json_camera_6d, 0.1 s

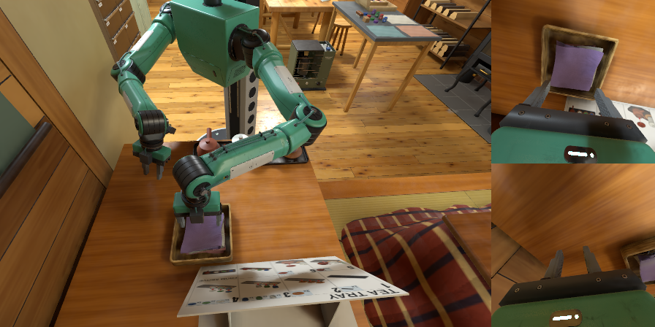R -329 35 787, -23 76 61, 94 33 -6, 40. L -128 166 633, -8 66 74, 99 -1 12, 90. Base. Camera 725, 2 -65 -76
{"right": {"position": [-0.329, 0.035, 0.787], "rotation": [0.251, -0.558, 0.791, 0.941, 0.333, -0.063], "gripper": 0.040}, "left": {"position": [-0.128, 0.166, 0.633], "rotation": [-0.088, -0.747, 0.659, 0.993, -0.015, 0.116], "gripper": 0.090}, "base": [0.000, 0.000, 0.000]}

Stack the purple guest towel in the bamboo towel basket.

{"right": {"position": [-0.328, 0.035, 0.787], "rotation": [0.250, -0.558, 0.791, 0.941, 0.332, -0.063], "gripper": 0.040}, "left": {"position": [-0.138, 0.163, 0.624], "rotation": [-0.087, -0.743, 0.663, 0.996, -0.050, 0.074], "gripper": 0.092}, "base": [0.000, 0.000, 0.000]}
